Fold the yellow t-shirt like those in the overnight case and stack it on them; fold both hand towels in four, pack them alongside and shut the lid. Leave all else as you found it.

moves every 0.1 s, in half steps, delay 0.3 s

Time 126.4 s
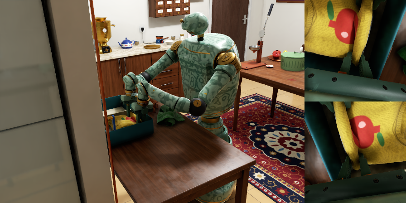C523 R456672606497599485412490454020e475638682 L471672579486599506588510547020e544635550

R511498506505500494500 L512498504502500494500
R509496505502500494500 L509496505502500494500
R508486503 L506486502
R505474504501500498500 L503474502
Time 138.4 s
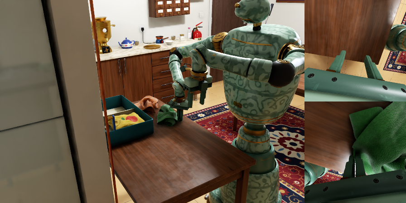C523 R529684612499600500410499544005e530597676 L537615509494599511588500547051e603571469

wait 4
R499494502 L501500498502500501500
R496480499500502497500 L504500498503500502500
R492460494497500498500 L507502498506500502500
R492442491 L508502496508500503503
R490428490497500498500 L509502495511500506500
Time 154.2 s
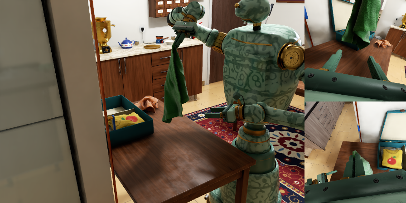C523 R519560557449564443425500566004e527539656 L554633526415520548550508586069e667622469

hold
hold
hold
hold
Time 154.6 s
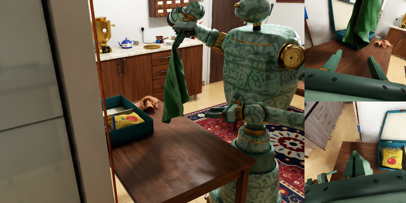C523 R519560557449564443425500566004e527539656 L554633526415520548550508586069e667622469

hold
hold
hold
hold
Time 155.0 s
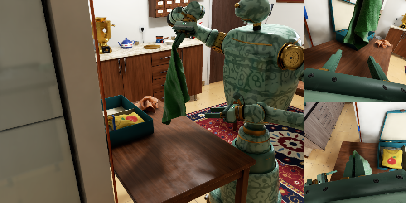C523 R519560557449564443425500566004e527539656 L554633526415520548550508586069e667622469

hold
hold
hold
hold
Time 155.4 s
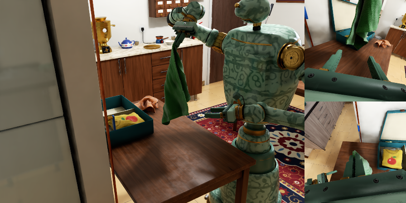C523 R519560557449564443425500566004e527539656 L554633526415520548550508586069e667622469

hold
hold
hold
hold
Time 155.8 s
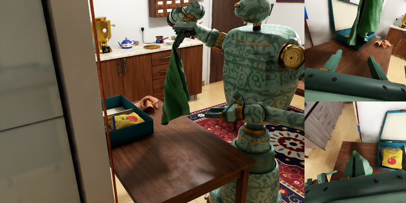C523 R519560557449564443425500566004e527539656 L554633526415520548550508586069e667622469

L496498502
L488498506500500500497
L479500507
L473502509500500500495
L466500511
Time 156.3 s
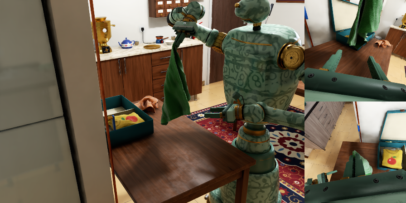C523 R519560557449564443425500566004e527539656 L553633527415519548550508586066e665623470

L459500514500500500496
L457500512
L457502512500500500497
L464500510
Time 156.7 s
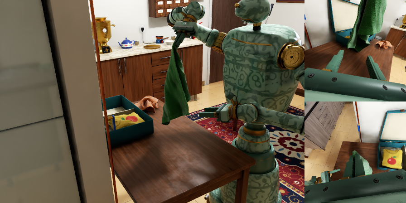C523 R519560557449564443425500567004e527539656 L545633529415519548550508586057e658627472

L471500511
L478500508
L486500505
L493500502
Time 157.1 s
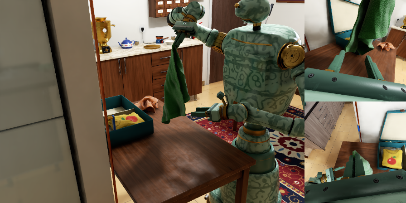C523 R519560557449564443425500567004e527539656 L537634532415519549551507586054e649630475

hold
hold
hold
hold
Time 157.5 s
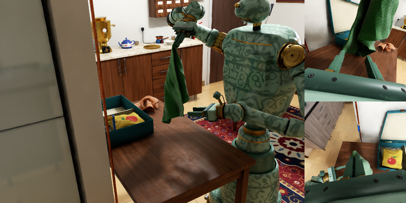C523 R519560557449564443425500566004e527539656 L535634532415519548550508586054e647631476

hold
hold
hold
hold
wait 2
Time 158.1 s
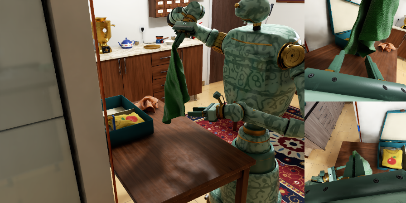C523 R519560557449564443425500566004e527539656 L535634532415519548550508586054e647631476

hold
hold
hold
hold
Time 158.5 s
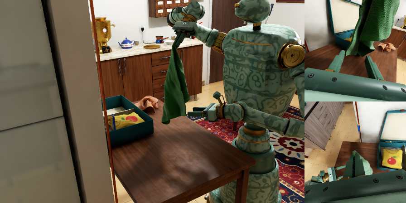C523 R519560557449564443425500566004e527539656 L535634532415519548550508586054e647631476

hold
hold
hold
hold
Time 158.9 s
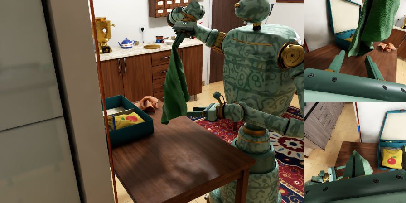C523 R519560557449564443425500566004e527539656 L535634532415519548550508586054e647631476

hold
hold
hold
hold
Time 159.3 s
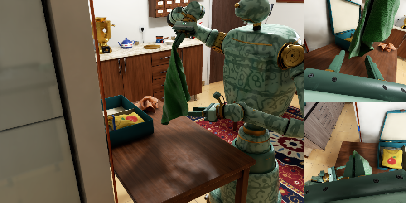C523 R519560557449564443425500566004e527539656 L535634532415519548550508586054e647631476

hold
hold
hold
hold
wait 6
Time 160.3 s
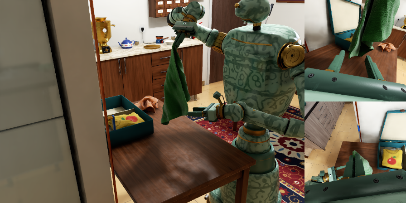C523 R519560557449564443425500566004e527539656 L535634532415519548550508586054e647631476

hold
hold
hold
hold
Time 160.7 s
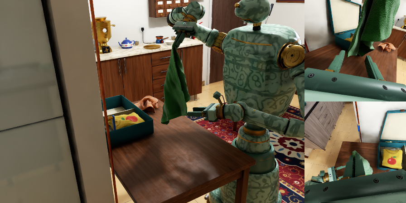C523 R519560557449564443425500566004e527539656 L535634532415519548550508586054e647631476

hold
hold
hold
hold
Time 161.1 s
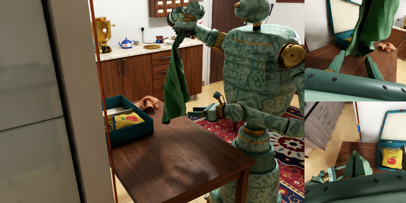C523 R519560557449564443425500566004e527539656 L535634532415519548550508586054e647631476

hold
hold
hold
hold
